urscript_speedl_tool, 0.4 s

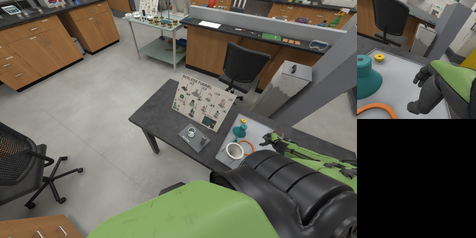R 567 741 327, -11 98 19, 72 -5 69, 46, tips 15 17 124, 24 78 125, 6 77 125, -10 40 66. Base. Camera 805, 0 83 56, 100 0 0

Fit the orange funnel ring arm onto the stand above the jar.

speedl(in_tool([-0.067, -0.088, -0.038, 0.51, 0.39, -0.15]), a=5)
rq_move(132)
set_thumb([0.000, 0.000, 0.000])
set_index([0.000, 0.000, 0.000])
set_middle([0.000, 0.000, 0.000])
set_ring([0.000, 0.000, 0.000])
set_base([0.000, 0.000, 0.000])
